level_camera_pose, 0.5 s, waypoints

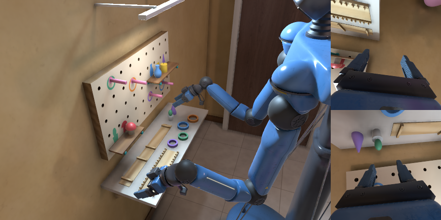R 30 796 1312, -76 62 17, -21 0 -98, 59. L -115 771 656, -70 64 32, -41 0 -91, 90. Base. Camera 949, -2 54 84, 100 5 0
R507699578424562517479500402059 L471693414430564532459500409090 B500500500

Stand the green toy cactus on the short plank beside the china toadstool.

R508721583424564513484500401059
